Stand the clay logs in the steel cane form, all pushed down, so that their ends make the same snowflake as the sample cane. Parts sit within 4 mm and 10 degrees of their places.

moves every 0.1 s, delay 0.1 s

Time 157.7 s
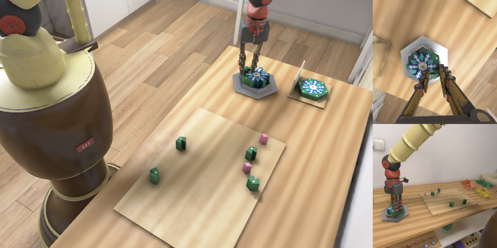C547 R557676486499600499400499500027e479540461

hold
hold
hold
hold
R497493498
R495487495
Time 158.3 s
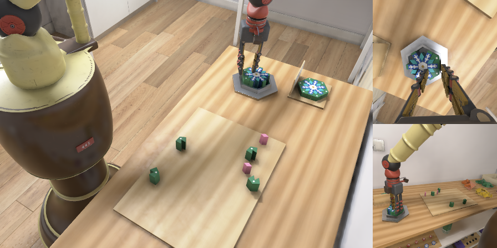C547 R557676486499600499400499500037e479540461

R490480488500502499500
R484479479500505500500
R475483467500507500500
R468489457500509500500
R464494450500511500500
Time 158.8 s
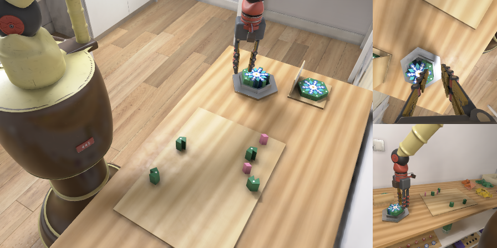C547 R550668476500600500400500507037e473531456

R462497448500511501500
R461499447499511501500
R461499447499511501500
R461498446499512500500
R461498446500512500500
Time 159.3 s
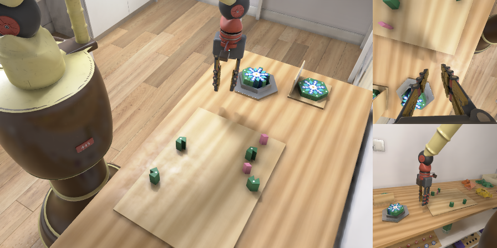C547 R533668453500600500403500524037e463520443

R461498446500511500500
R462499446499511501500
R462499446499511501500
R462500447499511501500
R463502448499511500500
